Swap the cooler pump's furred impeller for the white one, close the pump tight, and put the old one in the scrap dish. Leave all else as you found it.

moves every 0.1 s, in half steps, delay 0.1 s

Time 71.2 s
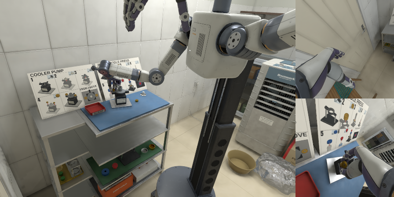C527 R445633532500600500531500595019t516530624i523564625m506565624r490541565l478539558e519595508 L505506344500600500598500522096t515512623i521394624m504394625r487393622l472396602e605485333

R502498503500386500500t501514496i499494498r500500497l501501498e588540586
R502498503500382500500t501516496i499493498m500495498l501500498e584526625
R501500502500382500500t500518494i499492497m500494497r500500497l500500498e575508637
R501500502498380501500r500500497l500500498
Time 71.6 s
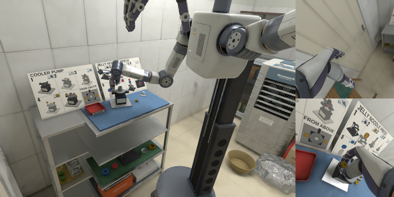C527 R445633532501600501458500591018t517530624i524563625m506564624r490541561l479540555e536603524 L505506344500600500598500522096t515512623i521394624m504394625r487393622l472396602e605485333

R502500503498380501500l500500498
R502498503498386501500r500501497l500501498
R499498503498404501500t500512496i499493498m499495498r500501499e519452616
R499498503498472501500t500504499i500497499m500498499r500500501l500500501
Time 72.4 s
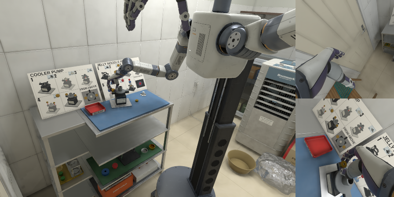C527 R445633533500600500410500544022t516529624i524566625m507566624r491541559l479540554e546600546 L505506344500600500598500522096t515512623i521394624m504394625r487393622l472396602e605485333

R497500499502622499500e423498409
R497500502502620499500m500499500
R497498502502618499500t499502500i499497500m500497501r499500507l500499506
R499498498502616499500t499499500e410462418
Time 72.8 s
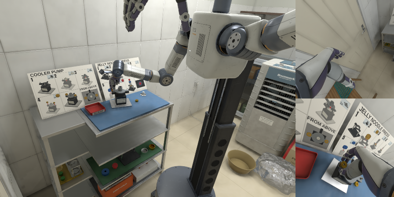C527 R445633533500600500472500596024t516527624i524567625m507567624r491541559l479540554e533602525 L505506344500600500598500522096t515512623i521394624m504394625r487393622l472396602e605485333

R498498497502596499500t500501500i499501500m500502501
R499500498502530499500t501507499i500500499m499499499r500500501l501500500
R502502499502454499500t501515496i499495498m499494497r500500497l501500497
R504500502500406500500t502519495i499491498m499491497
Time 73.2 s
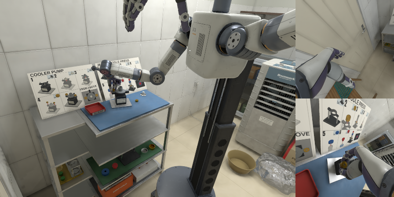C527 R445633532500600500529500596023t515528624i523566625m507566625r490540566l479539559e520596513 L504506344500600500598500522096t515512623i521394624m504394625r487393622l472396602e605485333

R504498502500386500500t501517495r500500497e583532590
R502498503500380500500r500500497l501500498
R502500503500380500500l501501498
R500500504500380500500t499517495i499492498r500500497l500501498e568488625
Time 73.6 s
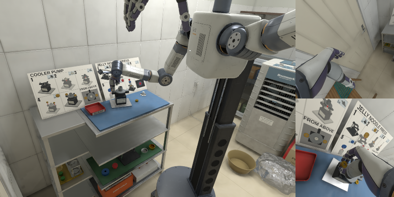C527 R445633532500600501458500591018t517531624i523564625m506564624r490540562l479539556e535602529 L505506344500600500598500522096t515512623i521394624m504394625r487393622l472396602e605485333

R500498504500382500500r500501497l500500498
R500498504498386501500l500500498
R500498504498402501500t499512496i499494498m500495498
R499498503498472501500t499504499i500498499m500498499r500500501l500501500
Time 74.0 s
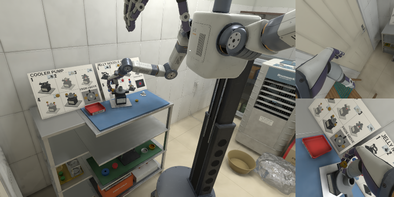C527 R445633532501600501405500531018t517531624i524564625m506564625r490541559l479540553e546597553 L505506344500600500598500522096t515512623i521394624m504394625r487393622l472396602e605485333

R498500501498546501500t500499500i500501500m500501500l500500501
R498500501498596501500t500497500i500502500m500503500r500499501
R497500499500612500500e462538380
R497500499500620500500m500501500
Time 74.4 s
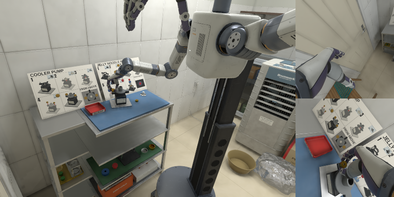C527 R445633533500600500410500544022t516529624i524566625m506565625r490541559l478540554e545599549 L505506344500600500598500522096t515512623i521394624m504394625r487393622l472396602e605485333

R497500499502620499500
R497500499502622499500e419490388
R496498498502618499500t498499501i500497501m501497501r500500507l501499506
R497498499502612499500t498504499i500499500m501500500r500500506
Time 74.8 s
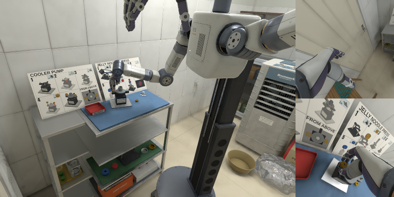C527 R445633532500600499473501596024t517527624i524567625m506566624r490540559l478540554e533602524 L505506344500600500598500522096t515512623i521394624m504394625r487393622l472396602e605485333

R499498498502594499500t500512497i499496499m500497499r500501503l500500502
R499500498502528499500t501520494i499492497m499492496r500500497l500500498
R500500500502454499500t502520494i499492498m499491497r500500497l501500497
R502498503500406500500t502514496i499493498m500493498r500500497l501501497e570536569
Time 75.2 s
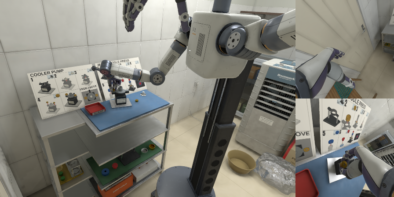C527 R445633532500600500529500596019t515531623i524565625m506565624r490540564l479539558e520596512 L504506344500600500598500522096t515512623i521394624m504394625r487393622l472396602e605485333

R502498503500388500500t502516495i499492498m500493498r500500497
R500500504500380500500t501517495l500500498
R499500503500380500500r500500497l500500498e577506614
R499498503500380500500l500500498
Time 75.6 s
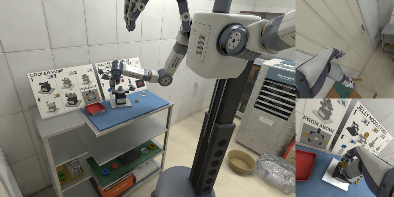C527 R445633532501600500458500591018t516531624i524564625m506563624r490540560l479540554e535602528 L505506344500600500598500522096t515512623i521394624m504394625r487393622l472396602e605485333

R499500503498380501500
R499500503498386501500t500518494r500501498l500501498
R499498503498396501500e521444622
R499498503498434501500
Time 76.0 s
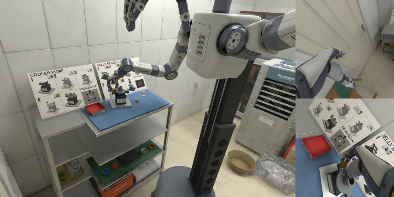C527 R445633532501600501405500532017t516531624i524564625m506563624r490540558l479540552e546598552 L505506344500600500598500522096t515512623i521394624m504394625r487393622l472396602e605485333

Rt500517494r499501499l500501499
hold
hold
Rt499517494i498491497r500502500
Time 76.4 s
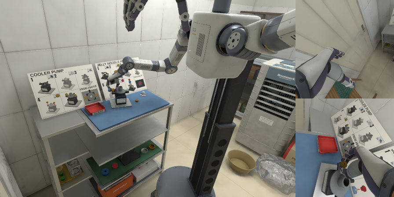C527 R445633532500600501400500503017t516531624i524564625m506564625r490542556l478541551e546593562 L505506344500600500598500522096t515512623i521394624m504394625r487393622l472396602e605485333

hold
hold
R497498502500498500500
hold
hold
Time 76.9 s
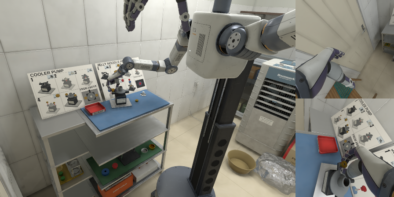C527 R445633532500600500400500503018t515531624i524564625m506564625r490543556l478542551e546592562 L505506344500600500598500522096t515512623i521394624m504394625r487393622l472396602e605485333

hold
R498498504501538502500t500509498i499496499m500497499
R497498502501576502500t501500500i500499500m500499500
R497498502500604500500t500498500i500502500m500502500
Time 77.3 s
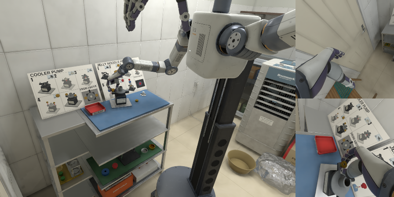C527 R445633532500600500402500518018t515530624i524564625m506564625r490543556l478542551e546594560 L505506344500600500598500522096t515512623i521394624m504394625r487393622l472396602e605485333

R496500500500614500500t500498500i500503500m500503500
R496500498500618500500e443524373
R498500497502620499500i500501500
R496500498502618499500
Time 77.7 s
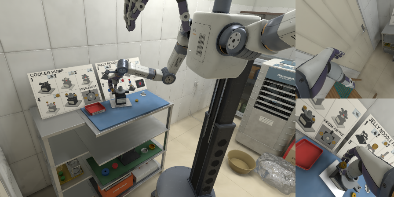C527 R445633533500600499444501583025t515526624i524567625m506566625r490543556l478542551e540602536 L505506344500600500598500522096t515512623i521394624m504394625r487393622l472396602e605485333

R498500497502620499500i500496501m501497501r500497510l501497509e411474400
R496500498502614499500t501506499i500499500m500499500
R499498498501596497500t501513497i499497499m500496499r500498505l501499505
R499498498501528497500t502519495i499494498m500494497r500500497l500501498
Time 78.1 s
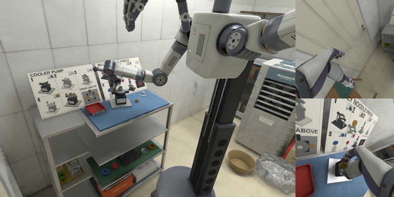C527 R444633532499600500521500598022t515528624i524565625m506565625r490540565l479539558e524598516 L505506344500600500598500522096t515512623i521394624m504394625r487393622l472396602e605485333

R500500500502452499500t502519494i499494498m500493497r500500497l501500497
R502498503501404502500i499492498m500490497r500500497l501500498e572536565
R502498503501388502500t502518495m500491497r500500497l501501498e582532595
R500498504500380500500l500500498e582518618
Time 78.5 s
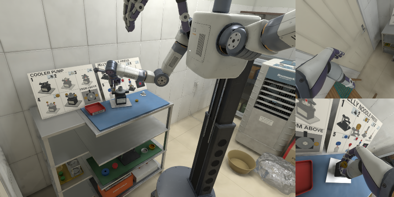C527 R445633532500600500489500599018t516531624i523563625m506564625r490540561l479539555e526600518 L505506344500600500598500522096t515512623i521394624m504394625r487393622l472396602e605485333

R499500503500378500500t500519494r500501497l500500498
R499500503500378500500i499494498m500493497l500500498e565486629
R499498503500378500500t500518494i500495498m500495497r500501498l500501498
R500498504498384501500t500516495i500496499m500495498
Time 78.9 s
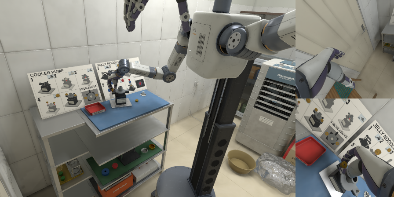C527 R445633532501600501419500558018t516530624i523563625m506563625r490541558l479540553e541601541 L505506344500600500598500522096t515512623i521394624m504394625r487393622l472396602e605485333

R500498504498404501500t499512497i500497499m500496499
R498498504499470503500t500504499i499499500m500498500
R497500502499544503500t499498500i499500500m500501500r500500501l500499501
R497500499498594501500t499497500i499502500m500503500e482544400
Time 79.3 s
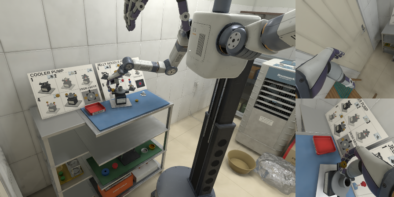C527 R445633533500600501402500520020t517529625i524564625m507563625r490541557l479540552e546594559 L505506344500600500598500522096t515512623i521394624m504394625r487393622l472396602e605485333

R499500498500614500500t499498500i500503500m500504500
R498500497500620500500i500502500
R498500497502620499500i500499500m500501500
R498500497502618499500i500499500e419492391
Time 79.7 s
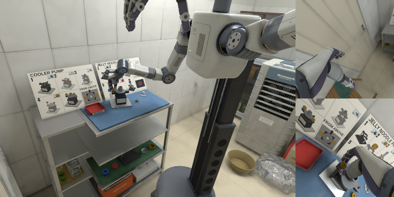C527 R445633533500600499444501583026t516526625i523567625m507567625r490541558l478539553e540602537 L505506344500600500598500522096t515512623i521394624m504394625r487393622l472396602e605485333

R498498497502618499500t499502500i501497501m500496501r500499508l501500507
R497498499502614499500t500506499i501500500m500499500
R498500497502596499500t501514497i500497499m500496499r500500504l500500503
R499500498502526499500t502520494i499494497m499494497r500500497l500500498
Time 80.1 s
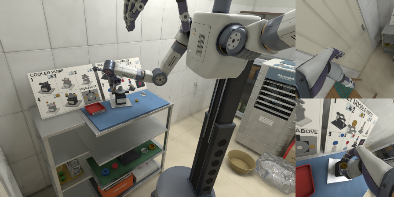C527 R444633533500600500521501598023t515527625i524565625m507565625r491540565l479539559e523598517 L505506344500600500598500522096t515512623i521394624m504394625r487393622l472396602e605485333

R500500500502452499500t502519494i499494498m499493497r500500497
R502498503500404500500t502518494i499492498m499490496r500500497l501501497e573534570
R502498503500388500500r499500497
R502498503500380500500l501501498
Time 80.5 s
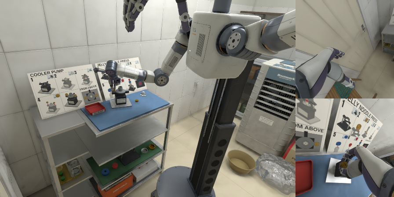C527 R445633532500600500488500599018t516531624i524563624m505564624r491540561l479540555e526600519 L505506344500600500598500522096t515512623i521394624m504394625r487393622l472396602e605485333

R500500504500378500500r500500497l500500498e577506617
R500498504500380500500m501493497l500500498
R500498504501378502500
R500498504499384503500t499519494i499494498r500501498l500501498
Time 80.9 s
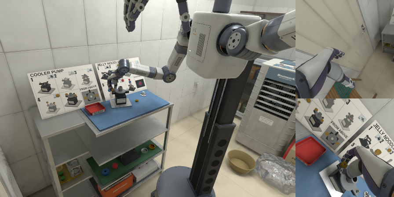C527 R445633532501600501419500558017t517530624i524562625m506563624r490540558l479540553e541601541 L505506344500600500598500522096t515512623i521394624m504394625r487393622l472396602e605485333

R500498504498402501500t499514496i499495499m500495499r500501499l500501499e521446615
R498498504498472501500t499505499i499498500m500498500l500500501
R497500502498546501500t500499500i500501500m499501500r500499501l500499501
R497500499500594500500t499497500i500503500m500503500
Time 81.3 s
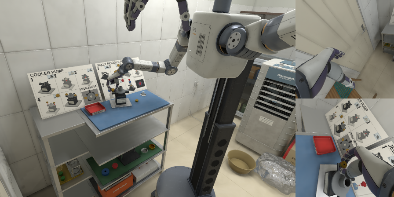C527 R445633533500600500402500520019t517529624i524563625m507563625r491541557l478541552e546594559 L505506344500600500598500522096t515512623i521394624m504394625r487393622l472396602e605485333

R499500498500612500500
R498500497501618502500m500502500
R498500497503622501500e430508379
R497498499502620499500
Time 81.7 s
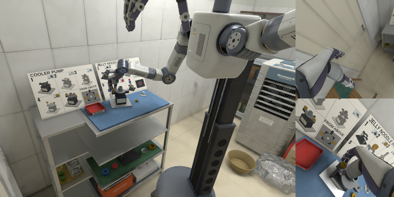C527 R445633533500600499444500583025t516526624i524566625m506566625r491540558l478540553e540602536 L505506344500600500598500522096t515512623i521394624m504394625r487393622l472396602e605485333

R497498499502618499500t499501500i500497500m500497501r499500508l501499507
R498500497501614497500t499506499i499498500m500499500
R498500497501594497500t500514497i499496499m500496499r500501504l500500503
R499498498502528499500t501520494i499492498m500493497r500501498l500501498
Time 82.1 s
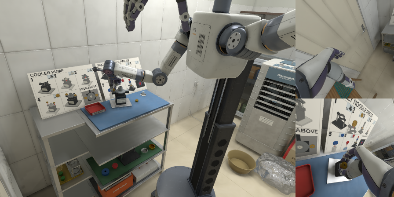C527 R445633532500600500521500598022t515528624i524564625m506565625r490540565l479539559e523598516 L505506344500600500598500522096t515512623i521394624m504394625r487393622l472396602e605485333

R501498502502454499500t502519494m500491496l501500497e536520534
R502498503500406500500i499492498m500490496r500500497l501501498
R502498503500386500500r500500497l501501498
R502498503500380500500t502518494l500500498e587522604
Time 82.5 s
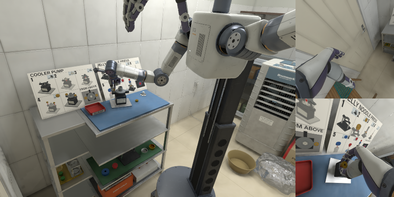C527 R445633532501600500489500599018t516530624i524562625m506564624r490540561l479540556e526599519 L505506344500600500598500522096t515512623i521394624m504394625r487393622l472396602e605485333

R501498502500378500500r500500497l500500498
R499498503498378501500
R499498503498378501500t499519494m499493498r500501497l500501498e556472633
R500498504499384503500
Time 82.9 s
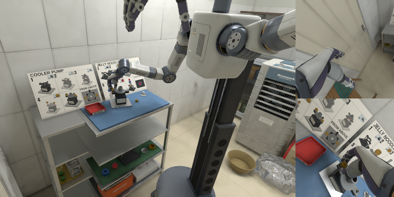C527 R445633532501600500419501558018t517530624i524562625m506563624r490540558l479540553e541602540 L505506344500600500598500522096t515512623i521394624m504394625r487393622l472396602e605485333

R500498504499396503500
R499498503498436501500t498516495i499494498m500494497r500501499l500501499
R498498504498474501500t498515495m501495497
Rt497513496i499494498m501495498r499501499
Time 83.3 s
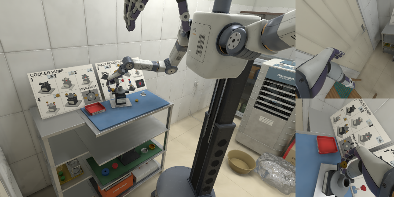C527 R445633532500600501400500504017t517530624i524563625m506563625r490542557l478541551e546593561 L505506344500600500598500522096t515512623i521394624m504394625r487393622l472396602e605485333

Rt497514496r499501499
Rt497516495
R498498504500520500500t499508498i499497499m500497499
R498500504500554500500t501500500i500501500m500499500r501500500
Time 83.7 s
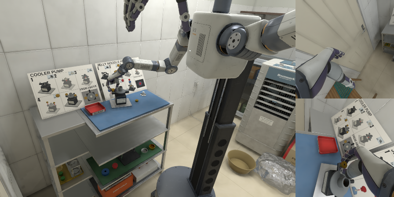C527 R445633532500600500400500504018t516530624i524563625m507564625r490542556l478542551e546593562 L505506344500600500598500522096t515512623i521394624m504394625r487393622l472396602e605485333

R497500502500588500500t501498500i500502500m500502500
R498500501500608500500t501497500i500503500m500503500
R498500497502616499500e451532375
R498500497502620499500
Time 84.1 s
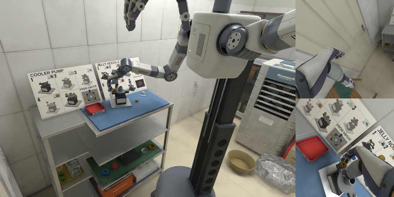C527 R445633533500600499421501561024t517526624i524566625m507566625r491542556l478542551e544601545 L505506344500600500598500522096t515512623i521394624m504394625r487393622l472396602e605485333

R496498498503620501500
R499500498502620499500e416480394
R499500498502618499500t498503499i499500500m500499500r499498510l501497508
R499498498502612499500t499510498i499497500m499496499r499498509l501497507
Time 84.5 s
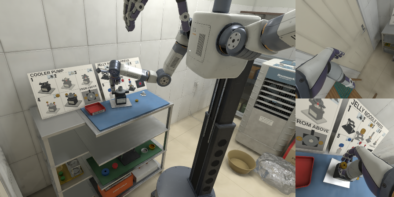C527 R445633533500600499492501600026t517525624i524567625m507567625r491542556l478542551e530601522 L505506344500600500598500522096t515512623i521394624m504394625r487393622l472396602e605485333

Rt500516496i499494499m499493498r499499504l500499503
R499498498501488497500t502520494i499492498m499492497r500500497l500501498
R499500503499426498500r500500497
R502500503500394500500t502517495i499493498m500491497r500500497l501501498e578536578
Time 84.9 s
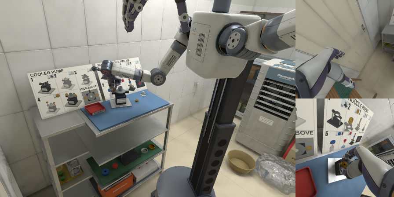C527 R445633532501600500516500599018t515531623i523564625m505564624r490540561l478540556e521597513 L504506343500600500598500522096t515512623i521394624m504394625r487393622l472396602e605485333

R500498504501384502500t501517495r500501497l501501498e582526611
R500500504501378502500m500493497l500501498
R499500503500378500500t499518494r500501497l500500498e571496628
R499500503500380500500
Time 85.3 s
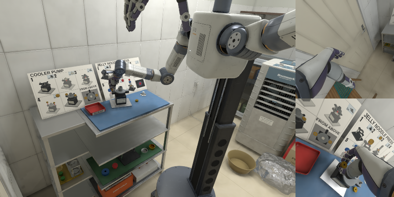C527 R445633532500600501440499580018t517530624i523563625m505562624r490541558l479541553e536602532 L505506344500600500598500522096t515512623i521394624m504394625r487393622l472396602e605485332

R500500504498384501500m501494498r500501498l500501498
R500498504498388501500
R500498504498434501500t499509498i500497499m500497499l500501500
R498500504498512501500t500499500i500499500m499499499r500499501l500499501
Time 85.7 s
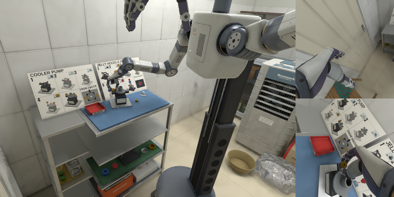C527 R445633532500600501401500515018t517531624i524564625m506563625r490542556l478542551e546596557 L505506344500600500598500522096t515512623i521394624m504394625r487393622l472396602e605485333

R497500502498574501500t499497500i500501500m499501499l500499501e487536423
R497500499500606500500t499498500i499502500m499503500
R499500498500616500500
R498500497500618500500e438518376
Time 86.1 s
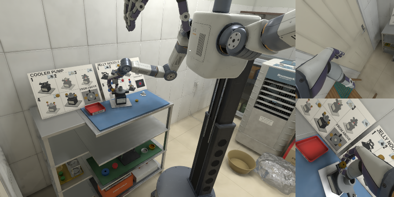C527 R445633533500600500421500562023t516527624i523565625m505565624r490541557l478541552e544600547 L505506344500600500598500522096t515512623i521394624m504394625r487393622l472396602e605485333

R496500498502620499500
R496500498502620499500i500499500
R496500498502618499500t499503500i501501501m501501501r500499509l501498507
R499500498502612499500t500509498i500498500m501498500r500499507l501498506e411458426
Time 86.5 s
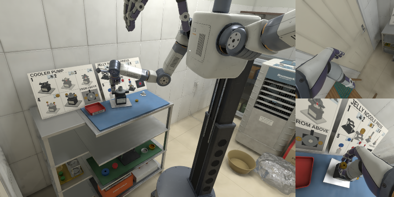C527 R445633533500600500493500600025t516526624i523566625m505566624r490541558l478541552e530601523 L505506344500600500598500522096t515512623i521394624m504394625r487393622l472396602e605485333

R499498498t501516496i500495498m501495498r500501503l501500503
R500498500502488499500t502519494i499492497m500493497r500500497l501501498
R501500502500424500500m500493497r500500497
R502498503500392500500t502517495i499494499m500492498r500500497l500500498
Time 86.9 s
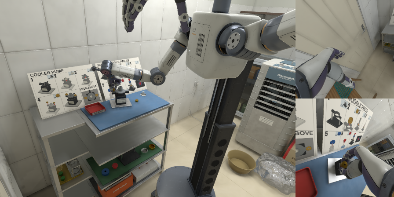C527 R444633532500600500517499599018t515531623i523563624m506564624r490540562l479540556e521597515 L504506344500600500598500522096t515512623i521394624m504394625r487393622l472396602e605485333

R500498504500382500500m500493498r500500497l500500498e583526597
R500500504500378500500l500500498
R500500504500378500500t499518494r500501497l500501498
R500500504500378500500e561480630
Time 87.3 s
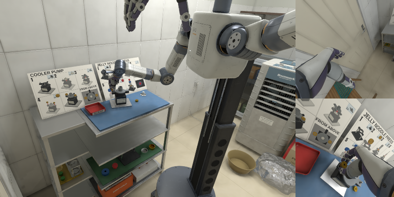C527 R445633532500600500441500581018t517530624i523563625m506563624r490540559l479540553e536602532 L505506344500600500598500522096t515512623i521394624m504394625r487393622l472396602e605485333

R500500504500382500500
R500498504498388501500m500495498r499501499l500501498
Rt499509498i500497499m500497499l500500499
R498498504498510501500t500499500i500499500m500499500r500500501l500500501
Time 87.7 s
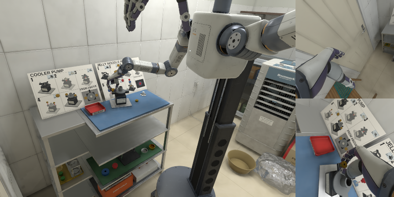C527 R445633532501600501401500516018t517531624i524564625m506563624r490542557l478541552e545596556 L505506344500600500598500522096t515512623i521394624m504394625r487393622l472396602e605485333

R497500502498572501500t499497500i500501500m500502500r501499501
R497500499501606502500t499498500i499502500m500503500
R498500497502616499500e452532376
R498500497502618499500
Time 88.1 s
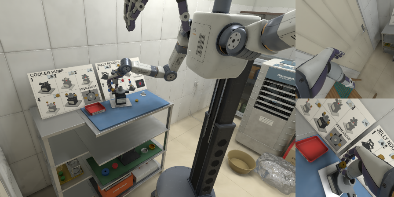C527 R445633533500600500422500562024t516526624i523565625m506565624r491541558l478541553e544600546 L505506344500600500598500522096t515512623i521394624m504394625r487393622l472396602e605485333

R496500498502618499500
R496500498502618499500
R498500497502614499500t499503500m501501501r499499508l501498507e413468411
R499500498502610499500t500509498i500498500m501498500r499500507l501498505
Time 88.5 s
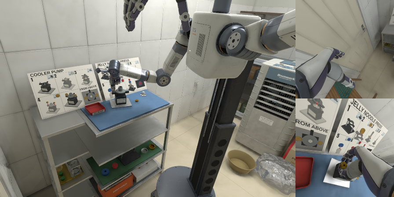C527 R445633533500600500494500600025t516526624i523566625m506566624r491541558l478541553e530601522 L505506344500600500598500522096t515512623i521394624m504394625r487393622l472396602e605485333

R499498498t500516496i500494499m500495499r499501503l501499502
R499498498502488499500t502520494i499492498m500492497r500500497l500500497
R502500503500424500500r500500497
R503498505500392500500t502517495i499492498m500491497r500500497l501501498e581536579
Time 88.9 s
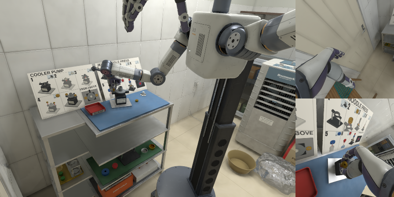C527 R444633532501600500517499599018t515531624i523564625m506565624r490540562l479539556e520597514 L504506344500600500598500522096t515512623i521394624m504394625r487393622l472396602e605485333

R500498504500382500500r500501497l501501498
R500500504500378500500t500518494m499493498l500501498
R499500503500378500500r500501497l500500498e574498621
R499500503500378500500
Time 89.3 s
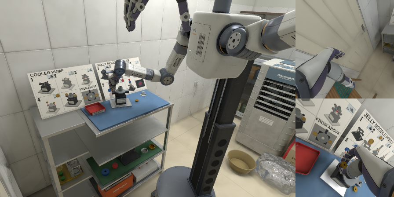C527 R445633532501600501441500581018t517530624i523563625m506563624r490541559l479541553e536602531 L505506344500600500598500522096t515512623i521394624m504394625r487393622l472396602e605485333

R500498504498382501500t499518494i499494498m500495498r500501498l500501498
R500498504498390501500
R500498504498414501500e513450603
R498498504498456501500t498517495i499493498r499501499
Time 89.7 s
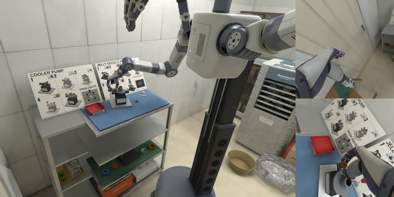C527 R445633532501600501401500515018t517531624i523564625m506563625r490542557l478541551e546596555 L505506344500600500598500522096t515512623i521394624m504394625r487393622l472396602e605485333

R498498504498486501500
hold
Rt497518494m500494497
R498500504501506502500t498513496i499494498m500495498
